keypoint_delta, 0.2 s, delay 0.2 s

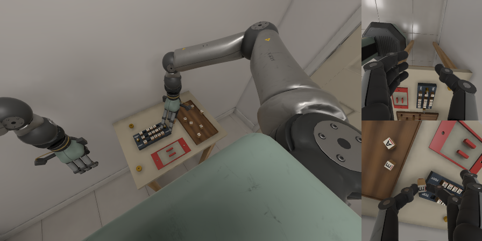R -37 600 420, -2 99 -16, -45 -15 -88, 11, tips 0 -14 144, 23 78 145, 0 14 146, -23 89 140. L -387 550 179, 0 100 0, -52 0 86, 52, tips 0 35 145, 23 -34 147, 0 -34 147, -23 -34 147. Base. Head -31 56. Camera 1498, 0 83 56, 100 0 0

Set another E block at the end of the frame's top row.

R420503514479496473521497491t500511496i500500500m500483493r500500500 L500500500502499496498499504t500499500i500500500m500500500r500500500 B500500500
